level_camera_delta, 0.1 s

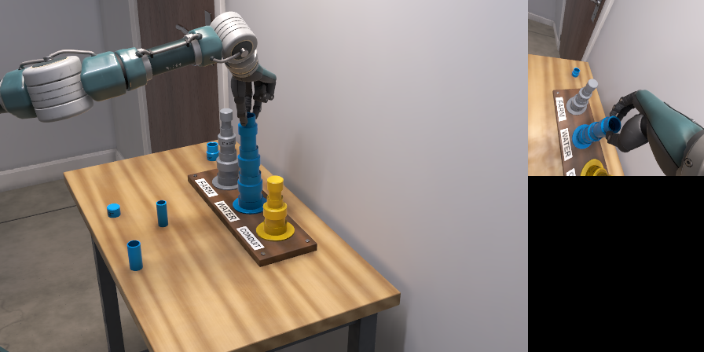R -40 562 1330, -1 100 0, 34 1 94, 25, tips 15 26 124, 24 66 125, 6 66 125, -10 43 56, -22 42 51. Base. Camera 796, -1 47 88, 100 1 0

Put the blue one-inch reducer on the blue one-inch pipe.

R501509500500500500485t500514497i499494498m500493498r500500500l500500500 B500500500
